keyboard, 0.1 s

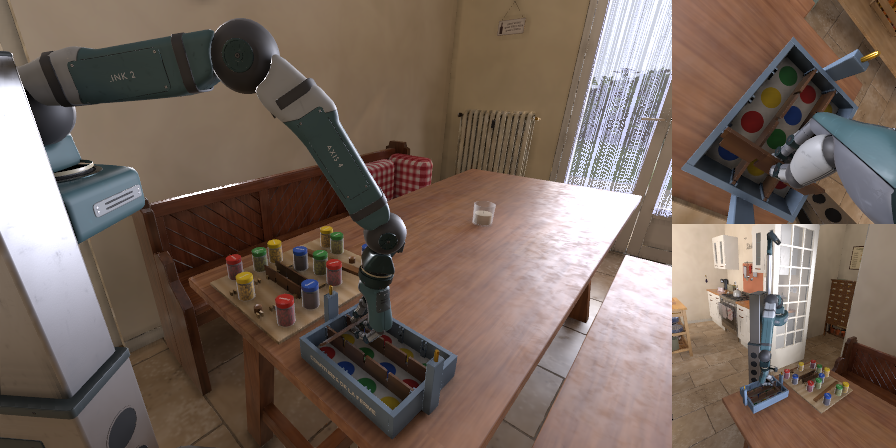R 37 481 591, -48 73 49, 36 67 -65, 0, tips 14 37 124, 24 50 126, 6 54 125. Base. Camera 1303, -1 39 92, 100 2 0

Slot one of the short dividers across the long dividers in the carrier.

> f2
